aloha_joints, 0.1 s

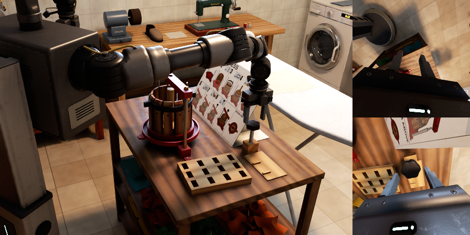R joints 97 35 -127 53 -67 24 -126, 625 -475 960, 0 -1 -100, 83 -55 0, 66. L joints 133 42 -124 121 -72 25 -90, 451 312 1147, 0 0 -100, 96 29 0, 44. Torso joints 804. Base. Camera -596 -897 1681, 73 47 -50, 54 -84 1
[2.316, 0.740, -2.156, 2.105, -1.263, 0.430, -1.574, 0.40, 1.700, 0.616, -2.218, 0.931, -1.162, 0.411, -2.190, 0.60, 0.804, 0.000, 0.000, 0.000]

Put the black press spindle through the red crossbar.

[2.315, 0.740, -2.156, 2.105, -1.263, 0.430, -1.574, 0.40, 1.690, 0.616, -2.214, 0.933, -1.155, 0.405, -2.183, 0.60, 0.803, 0.000, 0.000, 0.000]
